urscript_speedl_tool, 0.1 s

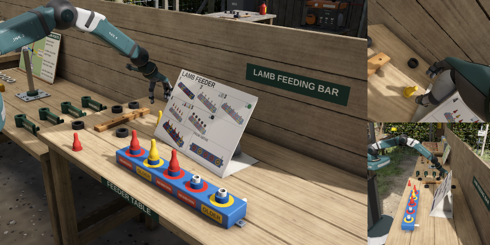R -98 569 1511, -1 100 0, 73 1 68, 64, tips 15 7 124, 24 87 125, 6 86 126. Base. Camera 698, 0 41 91, 100 -1 0

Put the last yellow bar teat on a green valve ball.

speedl(in_tool([0.001, 0.003, 0.065, 0.00, 0.00, 0.00]), a=5)
rq_move(83)
set_thumb([0.000, 0.000, 0.000])
set_index([0.000, 0.000, 0.000])
set_middle([0.000, 0.000, 0.000])
set_base([0.000, 0.000, 0.00])
